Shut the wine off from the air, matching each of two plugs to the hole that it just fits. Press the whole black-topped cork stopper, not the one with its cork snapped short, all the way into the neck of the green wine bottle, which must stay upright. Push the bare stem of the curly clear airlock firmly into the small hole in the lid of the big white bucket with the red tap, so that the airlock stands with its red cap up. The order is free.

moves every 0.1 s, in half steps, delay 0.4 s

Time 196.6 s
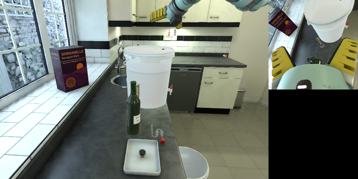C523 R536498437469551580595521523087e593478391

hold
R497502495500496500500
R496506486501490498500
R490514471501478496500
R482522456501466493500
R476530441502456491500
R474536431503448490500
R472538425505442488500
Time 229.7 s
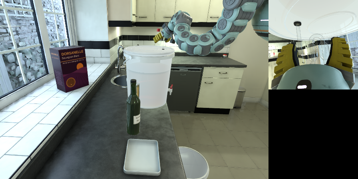C523 R549525529463566565413499451071e562511460

R501500496
R506498489498500499500
R511496480497500497500
R517492470494500498500
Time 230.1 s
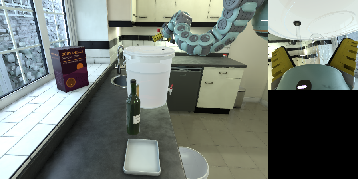C523 R549525530463566565413499451087e562511461

R526488459493500496500
R531484450489500494500
R532482449489502494500
R528482453489502494500
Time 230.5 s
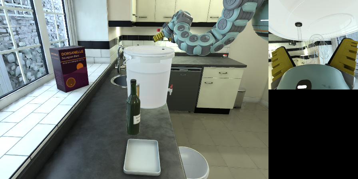C523 R550525527463567564413499451087e562510459

R521486465491500495500
R512490476493500496500
R509496486495500496500
hold
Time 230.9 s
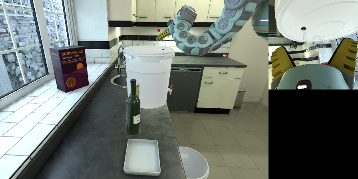C523 R556522518465571561413499451087e560507456

hold
Re498476483
R500500500
hold
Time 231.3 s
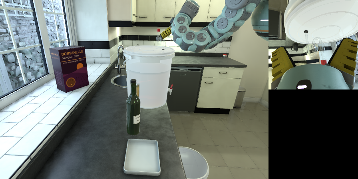C523 R560519511467575557413499451087e557500453

hold
hold
hold
hold
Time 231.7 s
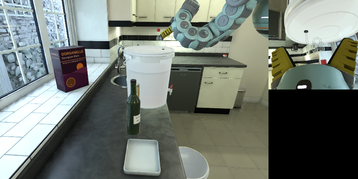C523 R560519511467576556413499451087e557497451

hold
hold
hold
hold
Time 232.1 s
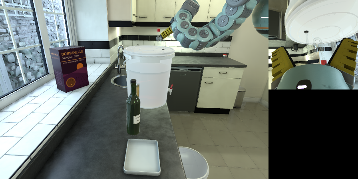C523 R560519511468576556413499451087e557497451

hold
hold
hold
hold
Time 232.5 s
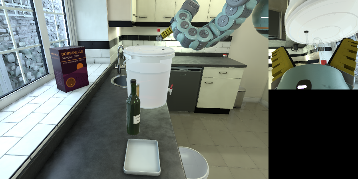C523 R560519511468576556413499451087e557497451

done
